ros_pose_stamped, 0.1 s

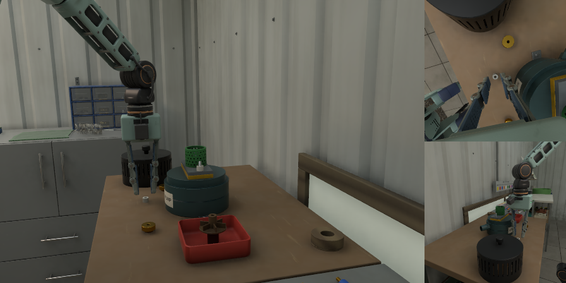R 434 247 46, 0 0 -100, 100 -2 0, 30. Camera 409 -653 326, 22 96 -19, 97 -23 -2
pose: {position: {x: 0.4339, y: 0.2471, z: 0.0463}, orientation: {x: 0.713, y: 0.701, z: 0.000, w: 0.001}}
gripper: {position: 0.0303}

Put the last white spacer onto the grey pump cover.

pose: {position: {x: 0.4348, y: 0.2476, z: 0.0423}, orientation: {x: 0.713, y: 0.701, z: 0.001, w: 0.001}}
